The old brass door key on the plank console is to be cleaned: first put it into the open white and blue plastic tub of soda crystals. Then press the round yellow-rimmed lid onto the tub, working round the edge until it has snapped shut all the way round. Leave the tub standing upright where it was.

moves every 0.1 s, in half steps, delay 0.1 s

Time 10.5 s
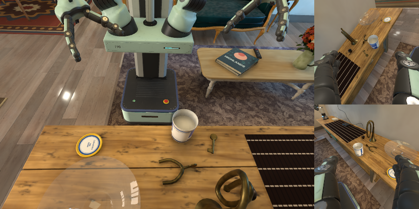C552 R451574378564552443429510430152t500408677i515590678m485590678e400478481 L585564385457566439440530574152t500592677i515409678m485409678e579477497

R500504500 L500502500
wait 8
L499506497
L496516489503498499500t500496500i500504500m500504500
L495530478505496498500t500493500i500508500m500508500
L490546464508494497500t500490500i500510500m500510500
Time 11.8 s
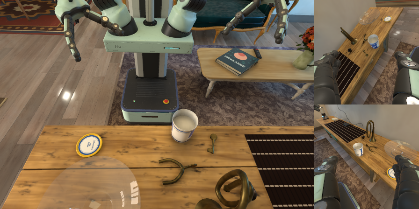C552 R451574378564552443429510430152t500408677i515590678m485590678e400478481 L585565384457566439440530574152t500591677i515411678m485411678e580477496

L487558456512492499500t500490500i500510500m500510500
L486564449514490498500t500491500i500510500m500510500
L485566447516488494500t500493500i500510500m500510500
L484568444516486494500t500494500i500510500m500510500
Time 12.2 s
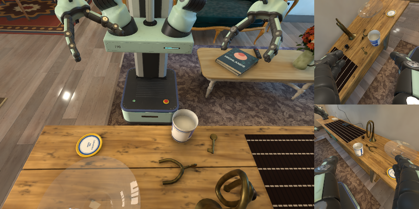C552 R451574378564552443429510430152t500408677i515590678m485590678e400478481 L582578374462573443436523573129t500577677i515426678m485426678e584478484

L484568444516486494500t500494500i500511500m500511500
L485568442519484493500t500493500i500511500m500511500
L485568442519484493500t500493500i500511500m500511500
L484568444519484493500t500492500i500511500m500511500
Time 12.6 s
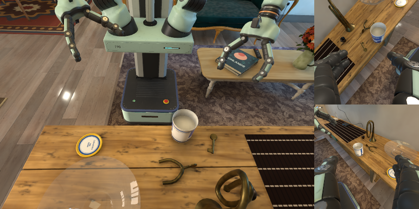C552 R451574378564552443429510430152t500408677i515590678m485590678e400478481 L579593362470582450429516569108t500569677i515439678m485439678e588481467

L484568444520482494500t500492500i500511500m500511500
L485568442520482494500t500491499i500511497m500511497
L485568442520482494500t500491499i500512492m500512492
L485568442521482492500t500491500i500511488m500511488
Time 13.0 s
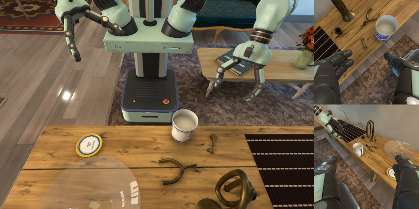C552 R451574378564552443429510430152t500408677i515590678m485590678e400478481 L575607350479589461422509562083t500559677i515453677m485453677e587487447

L485568442521480492500t500491500i500510485m500510485
L484568444521480492500t500490495i500510489m500510489
L486570445521480492500t500489490i500510494m500510494
L486570445521480492500t500489486i500503499m500503499
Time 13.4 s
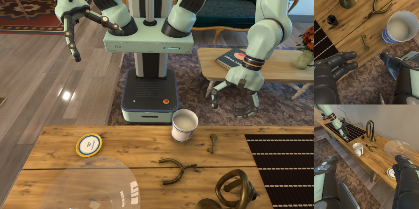C552 R451574378564552443429510430152t500408677i515590678m485590678e400478481 L572620339487595472415504553060t500548675i515466662m485466662e576495424

L485570447521480492500t500490487i500503500m500503500
L484568449521480492500t500491492i500503500m500503500
L487566452521480492500t500492496
L491562458519482493500t500498502i500501500m500501500
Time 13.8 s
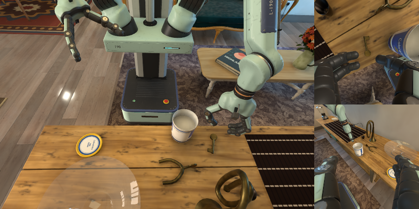C552 R451574378564552443429510430152t500408677i515590678m485590678e400478481 L569636327496599489408500538038t500533659i515472660m485472660e563511405

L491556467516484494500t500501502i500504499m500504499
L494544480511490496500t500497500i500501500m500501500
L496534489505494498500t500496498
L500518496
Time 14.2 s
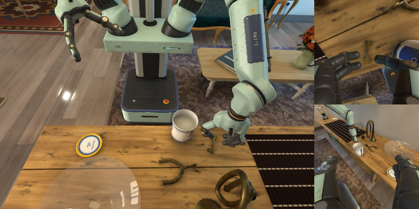C552 R451574378564552443429510430152t500408677i515590678m485590678e400478481 L568647321500600500404500529033t500530660i515475660m485475660e555527394

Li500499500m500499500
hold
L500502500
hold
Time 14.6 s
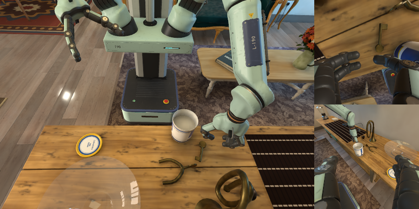C552 R451574378564552443429510430152t500408677i515590678m485590678e400478481 L567648321500600500404500528032t500528659i515474660m485474660e555529393

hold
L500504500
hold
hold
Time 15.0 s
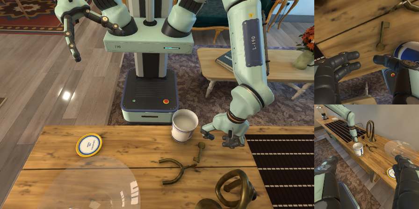C552 R451574378564552443429510430152t500408677i515590678m485590678e400478481 L567648321500600500404500528032t500528659i515474660m485474660e555529393

hold
L495502487t500497500i500503500m500503500
L487504472t500495500i500505500m500505500
L476506462
L465508462t500499499i500501499m500501499
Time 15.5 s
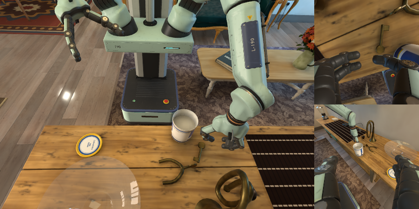C552 R451574378564552443429510430152t500408677i515590678m485590678e400478481 L566648318500600500404500528027t500525659i515476660m485476660e554532391

L454514470t500495497i500504498m500504498
L448520478t500499500i500501500m500501500
L450526488t500499500i500502500m500502500
L459532494t500496499i500505499m500505499
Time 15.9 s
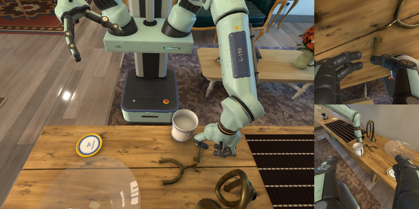C552 R451574378564552443429510430152t500408677i515590678m485590678e400478481 L559650312500600500404500528020t500521657i515479659m485479659e549539388

L476538500500498500500t500501501i500500501m500500501
L489540499
L497536501
L500530500
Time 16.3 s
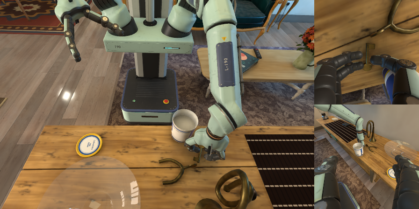C552 R451574378564552443429510430152t500408677i515590678m485590678e400478481 L551658311500600501404500527018t500521658i515481660m485481660e545545387

L500522500i500499500m500499500
L500516500
L500508500
hold
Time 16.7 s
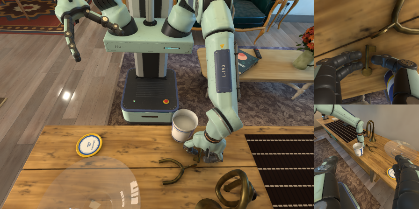C552 R451574378564552443429510430152t500408677i515590678m485590678e400478481 L551662311500600500404500527020t500522658i515479660m485479660e545548386

hold
Lt500497500i500503500m500503500
Lt500495500i500504500m500505500
Li500504500
Lt500496500i500504500m500504500
Li500504501m500504501
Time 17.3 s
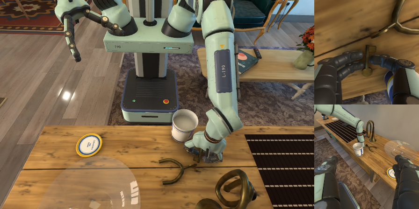C552 R451574378564552443429510430152t500408677i515590678m485590678e400478481 L551663311500600500404500527014t500519658i515482660m485482660e545548386

Lt500497501i500504501m500504501
Lt500497500i500504500m500505500
L500506500t500499500i500505500m500502500
Lt500502500i500505500m500499500
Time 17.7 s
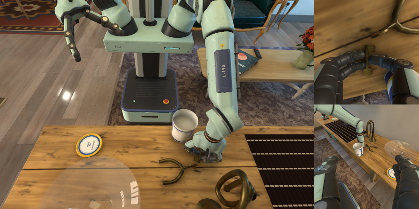C552 R451574378564552443429510430152t500408677i515590678m485590678e400478481 L551663311500600500404500527006t500515659i515487660m485487660e545547386

Lt500499499i500501499m500502499
Lt500497498
Lt500496498m500503499
Li500501500
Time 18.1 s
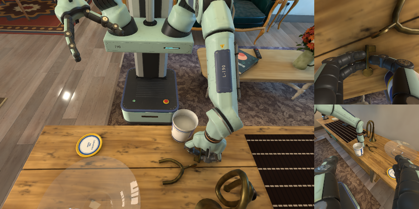C552 R451574378564552443429510430152t500408677i515590678m485590678e400478481 L551663311500600500404500527005t500516658i515489660m485488660e545548386

Lt500497499
hold
hold
L499492502
L499478502
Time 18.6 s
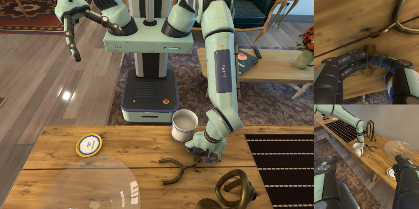C552 R451574378564552443429510430152t500408677i515590678m485590678e400478481 L551663311500600500404500527004t500515658i515488660m485488660e545548386

L500460500
L500448500t500497499i500503499m500503499
L500432500
L500420500t500496498i500503498
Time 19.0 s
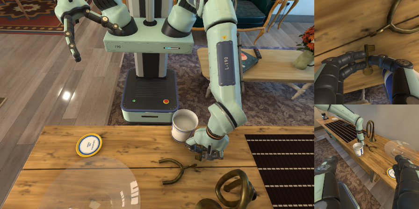C552 R451574378564552443429510430152t500408677i515590678m485590678e400478481 L551657311500600500404500527003t500514658i515489660m485489660e545542387

L498406499t500495497i500504498m500504498
L496398503500500500500t500494497
L490396511492502503500m500505498
L488400521482502505500t500493497i500505498
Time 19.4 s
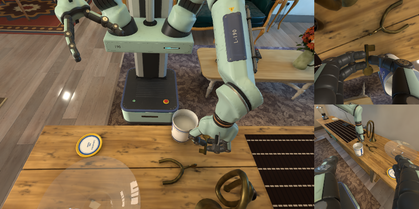C552 R451574378564552443430510430152t500408677i515590678m485590678e400478481 L551635311500600499404500527003t500514659i515489660m485489660e545530392

L483414527475502506500
L479430530472502509500t500492496i500507497m500507497
L476446533469504510500
L474458536466504511500t500491494i500508496m500508496
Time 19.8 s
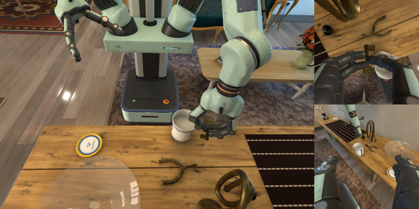C552 R451574378564552443430510430152t500408677i515590678m485590678e400478481 L548618315496599485404500529003t500514659i515489660m485489660e548507406

L471470537464504512500
L472480536464504512500
L475490535465504513500t500489493i500509495m500509495
L475498535467502513500
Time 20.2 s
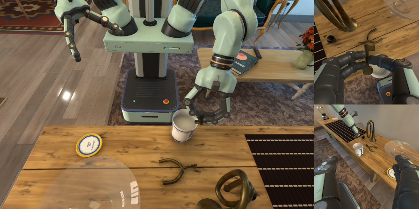C552 R451574378564552443430510430152t500408677i515590678m485590678e400478481 L541609323486589457405500532002t500514659i515489660m485489661e556493422

L478502532469502510500
L483506527472504509500
L485510524473504510500e569512512
L483516523473504511500
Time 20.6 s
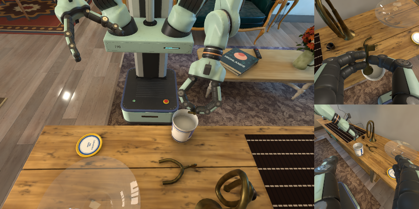C552 R451574378564552443430510430152t500408677i515590678m485590678e400478481 L536608329479576439406501533002t500514659i515489660m485489660e570491428

L477522525470504512500
L484526521473502510500
L489528515483502508500
L495520506491502505500
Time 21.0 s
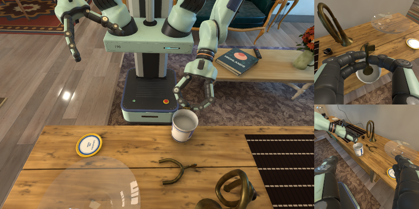C552 R451574378564552443430510430152t500408677i515590678m485590678e400478481 L533611334473561426406501535002t500514659i515489660m485489660e581497426

L499512502
hold
hold
L500524500
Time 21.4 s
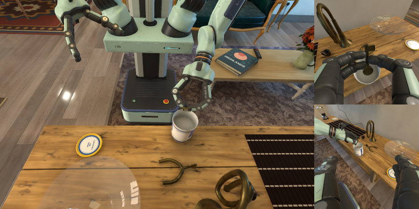C552 R451574378564552443429510430152t500408677i515590678m485590678e400478481 L532614335471558424407500535002t500514660i515489660m485489660e583500423

L501546498
L501554498
L500550500497500501500
L500540500
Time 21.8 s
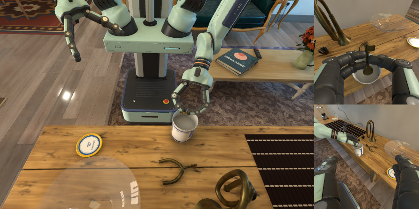C552 R451574378564552443429510430152t500408677i515590678m485590678e400478481 L532621335471558424407500536002t500514660i515489660m485489660e584505418

L500528500
L500514500
hold
hold
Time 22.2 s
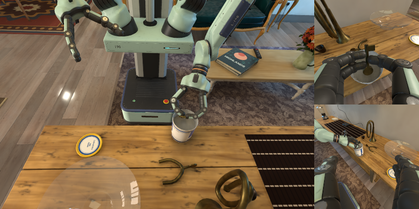C552 R451574378564552443429510430152t500408677i515590678m485590678e400478481 L532627335471557423407500536002t500514660i515489660m485489660e585510413

hold
L500500500t500494497i500504498m500504498
L500498500t500500499i500501500m500501500
L500496500t500501500i500499500m500499500
L500492500
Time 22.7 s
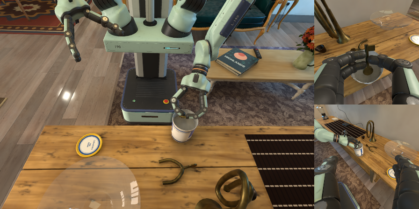C552 R451574378564552443429510430152t500408677i515590678m485590678e400478481 L532627335471557423407500535002t500514660i515489661m485489661e585510413

L497470501t500501500i500498500m500498500
L491450500500502500500t500504500i500495500m500495500
L460450497496506498500t500507500i500492500m500492500
L425468491494510499500t500509499i500490499m500490499
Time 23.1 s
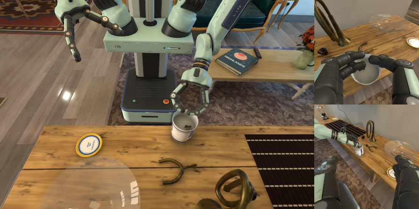C552 R451574378564552443430510430152t500408677i515590678m485590678e400478481 L530619334470556423407500536009t500517659i515486661m485486661e584505418

L404492488494510499500t500510499i500489499m500489499e443496476
L399510490494510499500t500510500i500489500m500489500e435510463
L397520489494510499500t500511500i500489500m500489500
L399526490494508499500t500511504i500489503m500489503
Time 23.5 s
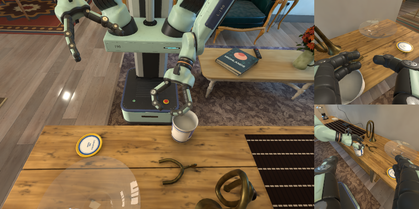C552 R451574378564552443429510430152t500408677i515590678m485590678e400478481 L510617333464553423410503544033t500529659i515473660m485473660e574505413

L399528490493508501500t500511509i500489508m500489508
L399532490493508501500t500510512i500488513m500488513
L401534489494508499500t500511514i500492513m500493513
L400534491494508499500t500511509i500494508m500494508
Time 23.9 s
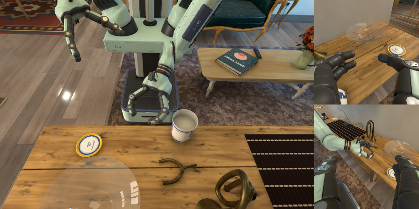C552 R451574378564552443429510430152t500408677i515590678m485590678e400478481 L488623330460550423413505549063t500543670i515458671m485458671e560513403

L402536492493508501500t500511505i500489505m500489505
L403538490493508501500t500511501i500487503m500487503
L403540490494508499500t500511500i500486502m500486502e429544478
L403540490494508499500t500511499i500488500m500488500e426544483
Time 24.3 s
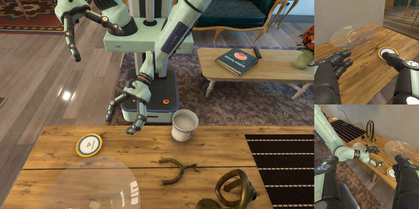C552 R451574378564552443429510430152t500408677i515590678m485590678e400478481 L466631328455546423416507553090t500558677i515445678m485445678e546524395

L405544491495508502500t500510500i500489500m500488500e430548485
L408546490495508502500t500511500i500489500m500489500
L414546491493508501500t500508500i500491500m500491500
L424544493494508499500
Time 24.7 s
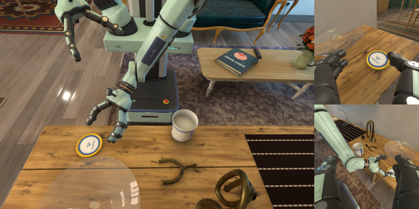C552 R451574378564552443429510430152t500408677i515590678m485590678e400478481 L448638327451543424419509557114t500569677i515433679m485433679e530536391

L443538495496506500500
L464530496497504501500
L486518498
L496506498
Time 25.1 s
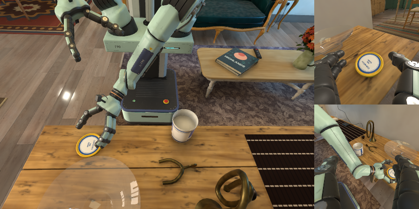C552 R451574378564552443429510430152t500408677i515590678m485590678e400478481 L435647325448540425421511561123t500574677i515428678m485428678e521547390

hold
hold
L494516493
L489530486
L487538481502500501500
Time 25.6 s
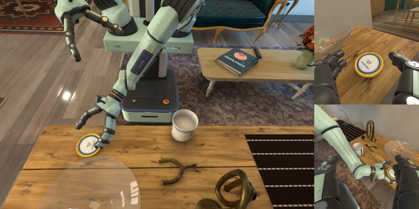C552 R451574378564552443429510430152t500408677i515590678m485590678e400478481 L434648325448540425421511561124t500574677i515428678m485428678e520548390

L489536482
L493532488
L496530494
L497522496
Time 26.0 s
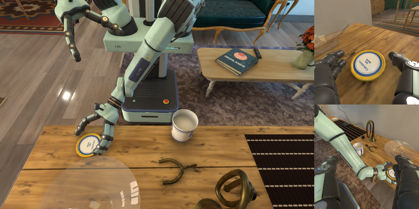C552 R451574378564552443429510430152t500408677i515590678m485590678e400478481 L432654322447541425421510561124t500574677i515428678m485428678e518556389

L498516499
L500512500
hold
hold
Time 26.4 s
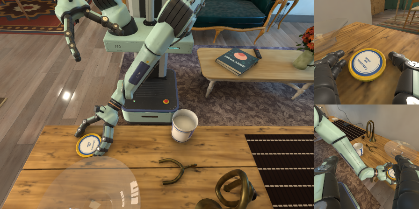C552 R451574378564552443429510430152t500408677i515590678m485590678e400478481 L431658321447540425421509561124t500574677i515428678m485428678e518559388

hold
Lt500495500i500503500m500502500
Lt500492500i500506500m500506500
L502508501t500488500i500509500m500509500
Lt500497501i500499500m500499500
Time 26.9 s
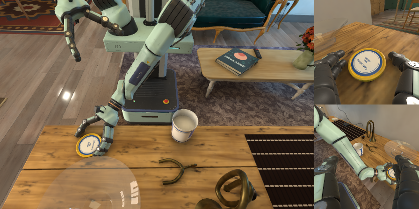C552 R451574378564552443429510430152t500408677i515590678m485590678e400478481 L431658321447540426421509561120t500572676i515430678m485429678e518559388

Lt500498501i500501500m500502500
Lt500496501i500503501m500504501
Lt500494500i500506500m500507500
Lt500493500i500506500
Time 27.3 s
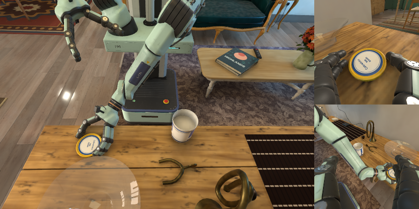C552 R451574378564552443429510430152t500408677i515590678m485590678e400478481 L431658321447540425421509561112t500567677i515433678m485431678e518559388

Lt500493500i500505500m500506500
Lt500493500i500504500m500506500
Li500504500m500507500
Lt500493500m500508501
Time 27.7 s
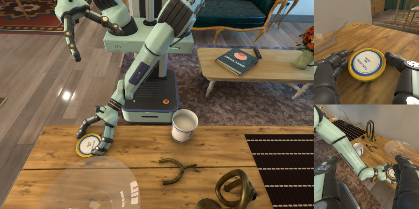C552 R451574378564552443429510430152t500408677i515590678m485590678e400478481 L431658321447540425421509561102t500562677i515441679m485435678e517559388

Lt500492500i500503500m500509501
L502504501i500503500m500510501
L502496501t500492500
L505482503
L508466502t500495500i500499500m500508500
L515454500t500496500i500498500m500507500
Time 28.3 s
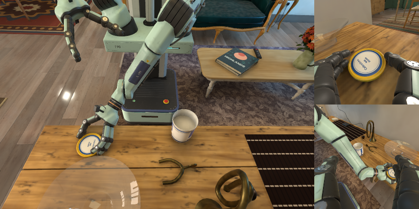C552 R451574378564552443430510430152t500408677i515590678m485590678e400478481 L432656321447541425421510561099t500561677i515445679m485435678e518557389

L527450504t500498500i500497500m500506500e525436507
L543446507t500498500m500505500e536430508
L558444509t500498500i500498499e551428508
L571444509t500498500i500498499e564428510
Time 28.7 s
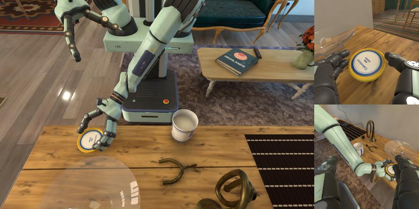C552 R451574378564552443430510430152t500408677i515590678m485590678e400478481 L438645322447541425421510561101t500562676i515443679m485435678e523546389

L583448512500498500500e568430514
L590454515500494500500m500504500
L594460515500492500500
L597464514500492500500
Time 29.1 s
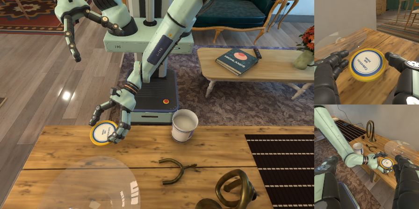C552 R451574378564552443430510430152t500408677i515590678m485590678e400478481 L455633325449541424420510559103t500563676i515441678m485435678e537533392

L599470515500490500500m500505501
L601474516500488500500t500497501i500501501
L601476516500488500500
L601480516500488500500t500495500i500502500m500506500e556458531
